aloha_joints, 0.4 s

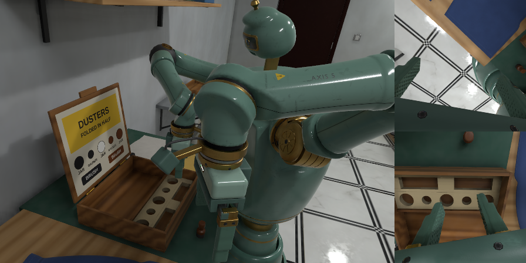R joints 116 2 -100 109 -102 90 -88, 336 55 218, -1 -1 -100, 27 96 -1, 48. L joints 18 134 -8 113 160 -92 39, 354 434 366, 0 0 -100, 0 -100 0, 110. Torso joints 302. Base. Camera 474 758 688, -22 -88 -43, -97 20 10
[0.306, 2.347, -0.141, 1.970, 2.791, -1.612, 0.673, 1.00, 2.029, 0.034, -1.750, 1.894, -1.783, 1.579, -1.539, 0.44, 0.302, 0.000, 0.000, 0.000]

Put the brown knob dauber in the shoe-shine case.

[0.305, 2.346, -0.141, 1.969, 2.791, -1.612, 0.673, 1.00, 1.864, -0.161, -1.838, 1.865, -1.937, 1.479, -1.130, 0.44, 0.302, 0.000, 0.000, 0.000]
